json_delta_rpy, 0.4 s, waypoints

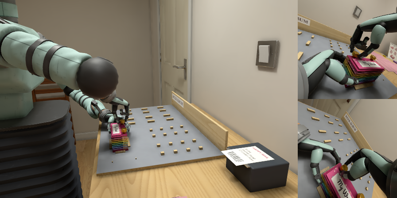R 380 -84 93, 0 0 -100, 97 25 0, 10, tips 13 24 104, 13 55 105, 6 37 54. L 363 -72 46, -11 -93 -34, -99 11 0, 51, tips 13 -6 105, 18 -70 105, 4 -70 105. Base. Camera 271 -861 392, 27 92 -27, 96 -29 -4

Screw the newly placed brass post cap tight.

{"right": {"position": {"x": 0.0, "y": 0.1, "z": 0.0}, "grip": 0.06, "thumb": {"thumb_x": -14.8, "thumb_y": 4.0, "thumb_z": 0.2}, "index": {"index_x": 13.9, "index_y": -4.0, "index_z": 0.3}, "middle": {"middle_x": 0.0, "middle_y": 0.0, "middle_z": 3.3}}, "left": {"position": {"x": -0.3, "y": 0.2, "z": -0.5}, "rotation": {"roll": 0.1, "pitch": 0.2, "yaw": 0.0}, "grip": 0.46, "thumb": {"thumb_x": 0.8, "thumb_y": -15.7, "thumb_z": -1.0}, "index": {"index_x": -1.4, "index_y": 12.0, "index_z": -1.0}, "middle": {"middle_x": -0.4, "middle_y": 7.1, "middle_z": -0.6}}, "base": {"forward": 0.0, "left": 0.2, "turn_left": 0.0}}
